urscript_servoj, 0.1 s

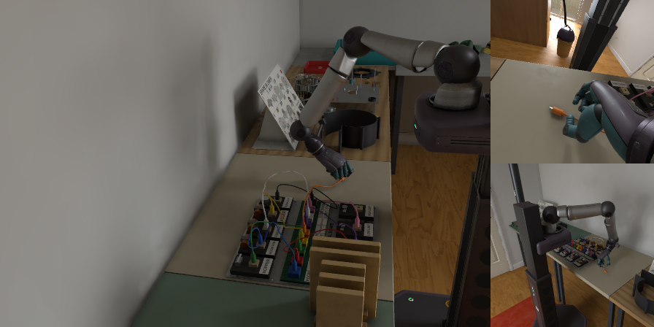R joints 38 87 29 76 -49 74 -138, 378 -182 34, -13 -31 -94, -92 38 1, 13, tips 17 28 106, 17 67 107, 6 44 74, -10 40 66, -22 39 60. Torso joints 863. Base. Camera 279 1360 885, 25 -85 -46, -97 -25 -6
servoj([0.6701, 1.5211, 0.5120, 1.3291, -0.8582, 1.2888, -2.4119])
rq_move(221)
set_thumb([0.017, 0.028, 0.106])
set_index([0.017, 0.067, 0.107])
set_middle([0.006, 0.044, 0.074])
set_ring([-0.010, 0.040, 0.066])
set_little([-0.022, 0.039, 0.060])
set_torso([0.863])
set_base([0.000, 0.000, 0.0000])

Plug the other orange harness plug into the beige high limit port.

servoj([0.6728, 1.5541, 0.4946, 1.2960, -0.8720, 1.2776, -2.4297])
set_little([-0.021, 0.039, 0.060])
set_base([0.000, 0.000, -0.0001])
